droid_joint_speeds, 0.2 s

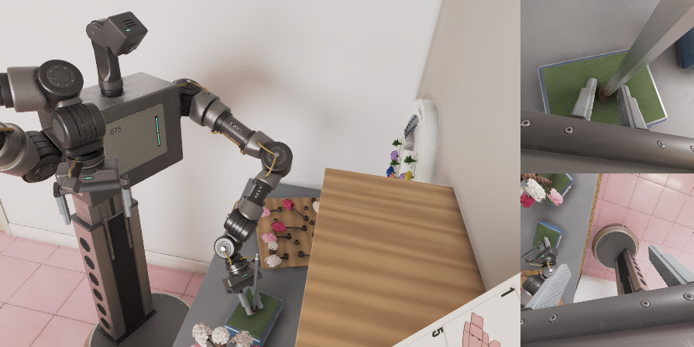R joints 155 41 -118 130 -74 47 -150, 362 -283 540, 0 0 -100, -60 -80 0, 110. L joints 73 10 -125 94 -26 -56 -40, 551 43 67, 65 -17 -74, -26 -97 0, 31. Torso joints 830. Base. Camera 1014 -626 1086, -48 69 -54, 80 60 5

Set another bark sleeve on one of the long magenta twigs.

[0.00, 0.00, 0.00, 0.01, 0.00, 0.00, 0.01, 0.00, 0.01, 0.07, 0.08, 0.24, -0.17, -0.16, 0.10, 0.72, 0.000, 0.000, 0.000, 0.00]
